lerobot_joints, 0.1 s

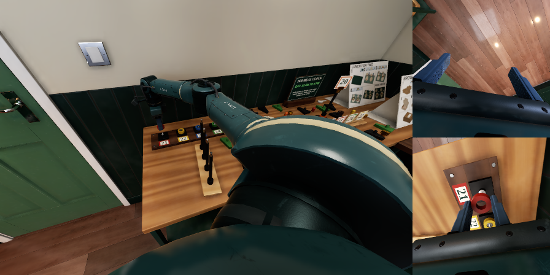R joints 86 34 -91 36 -89 85 -53, 619 -393 91, 1 1 -100, 83 -56 0, 35. L joints -29 79 54 122 94 -116 32, 291 438 221, 0 0 -100, -12 99 0, 110. Torso joints 365. Base. Head -53 40. Camera 80 -68 503, 46 -61 -64, -80 -60 0
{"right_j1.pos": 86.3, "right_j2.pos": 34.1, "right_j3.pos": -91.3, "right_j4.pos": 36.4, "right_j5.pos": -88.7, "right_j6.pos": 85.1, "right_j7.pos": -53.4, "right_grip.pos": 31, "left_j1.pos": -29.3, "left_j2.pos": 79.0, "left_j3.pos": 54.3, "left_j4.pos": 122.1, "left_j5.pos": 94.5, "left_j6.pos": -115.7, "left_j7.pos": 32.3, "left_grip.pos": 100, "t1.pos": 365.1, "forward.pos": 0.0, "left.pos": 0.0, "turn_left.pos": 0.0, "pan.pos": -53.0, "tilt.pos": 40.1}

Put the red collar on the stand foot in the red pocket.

{"right_j1.pos": 84.9, "right_j2.pos": 33.7, "right_j3.pos": -91.3, "right_j4.pos": 35.5, "right_j5.pos": -88.7, "right_j6.pos": 83.7, "right_j7.pos": -54.0, "right_grip.pos": 20, "left_j1.pos": -29.3, "left_j2.pos": 79.0, "left_j3.pos": 54.3, "left_j4.pos": 122.1, "left_j5.pos": 94.5, "left_j6.pos": -115.7, "left_j7.pos": 32.3, "left_grip.pos": 100, "t1.pos": 365.1, "forward.pos": 0.0, "left.pos": -0.1, "turn_left.pos": 0.0, "pan.pos": -52.9, "tilt.pos": 40.1}
